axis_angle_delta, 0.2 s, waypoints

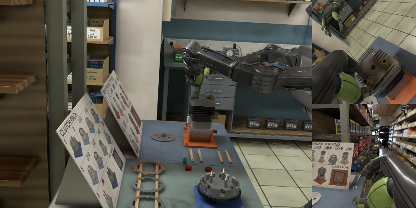R 539 -322 215, 48 62 -62, 86 -17 49, 47, tips 15 16 124, 21 78 126, 4 78 126, -13 78 122, -28 80 109. L 559 24 225, -1 -1 -100, 29 96 -1, 6, tips 18 -31 124, 15 -61 126, 7 -43 64, -9 -41 57, -22 -41 52. Base. Camera 733 1590 611, 0 -96 -27, -100 -1 5

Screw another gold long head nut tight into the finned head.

right position: 0.0 0.0 0.0; rotation: -0.90 0.38 0.19 0.1; gripper: 4.7; thumb: 0.0 0.0 0.0; index: 0.0 0.0 0.0; middle: 0.0 0.0 0.0; ring: 0.0 0.0 0.0; little: 0.0 0.0 0.0
left position: 0.2 0.0 0.0; rotation: 0.03 0.00 1.00 17.0; gripper: 1.1; thumb: -0.2 0.3 0.0; index: -0.1 -0.4 -0.1; middle: 0.0 0.0 0.7; ring: 0.0 0.1 0.6; little: 0.1 0.1 0.5
base: 0.0 0.0 0.0
